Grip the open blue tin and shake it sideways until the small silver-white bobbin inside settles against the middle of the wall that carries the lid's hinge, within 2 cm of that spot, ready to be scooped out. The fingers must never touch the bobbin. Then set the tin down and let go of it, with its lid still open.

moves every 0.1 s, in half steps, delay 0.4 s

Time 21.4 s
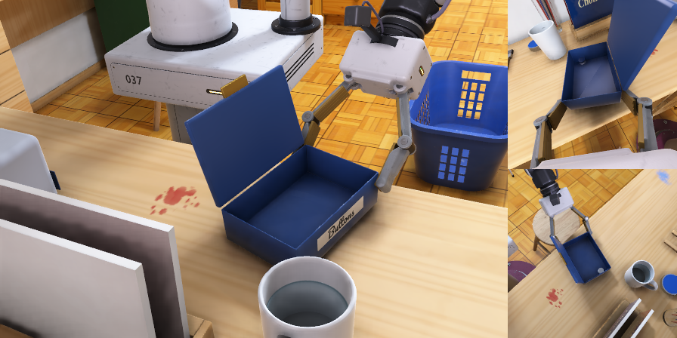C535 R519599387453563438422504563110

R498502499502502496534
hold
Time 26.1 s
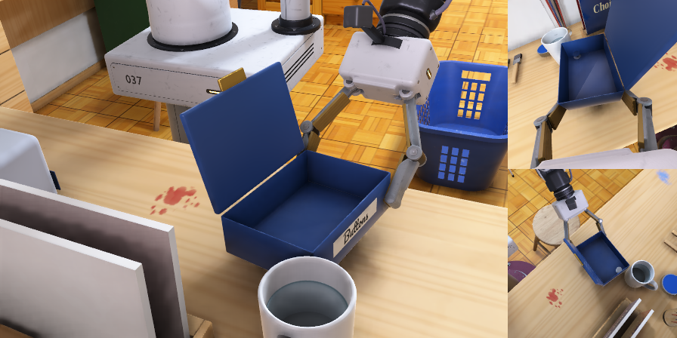C535 R518594375457565437420506560109

R495498540
R489498596
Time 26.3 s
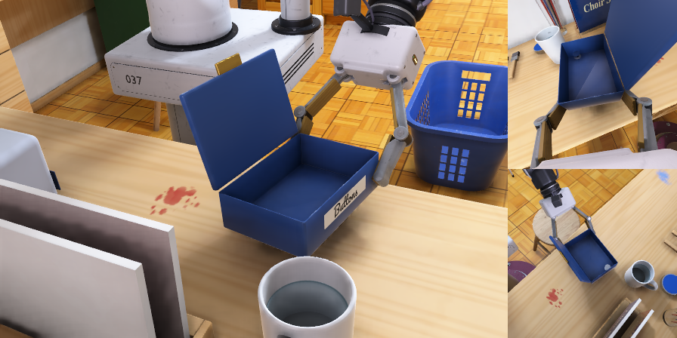C535 R517594385458564436420506559109

R496498543
R509500453
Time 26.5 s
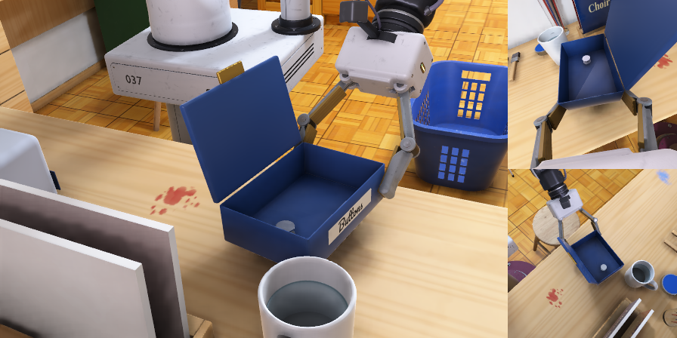C535 R518594378457565437420505560109

R526500419503500499500
R533498459502500496500
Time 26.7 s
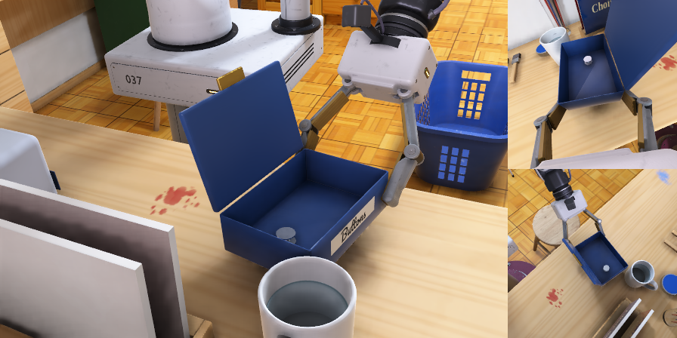C535 R518594376457565437420505560109

R506496544
R479498593
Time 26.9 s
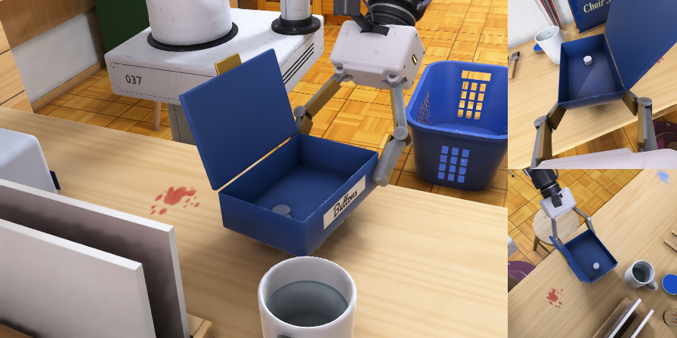C535 R517594385458564436420506559109

R487498543
R519498456
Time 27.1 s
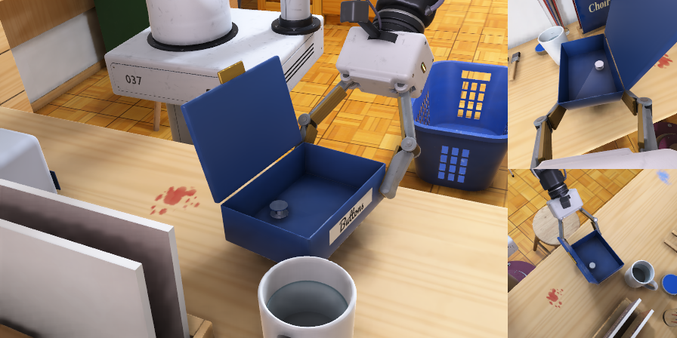C535 R519594376457565438420505560109

R533500420
R520500454
